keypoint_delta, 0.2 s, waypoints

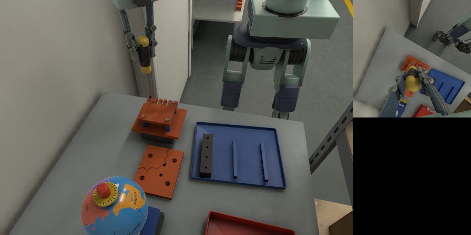R -96 327 520, -1 100 -1, 86 1 50, 32. Base. Camera 589, -2 75 66, 100 3 0

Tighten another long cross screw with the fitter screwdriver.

R503502500501500524498500477 B500500500
